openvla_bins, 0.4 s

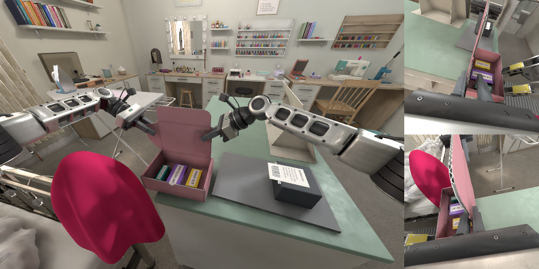R 10 9 493, -77 41 49, 22 -55 81, 7. L -187 -16 526, 82 54 19, -18 55 -82, 22. Base. Head 16 34. Camera 454, 0 -83 -56

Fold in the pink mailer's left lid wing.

128 128 128 128 128 128 0 80 121 137 130 103 127 52 128 128 128 128 128
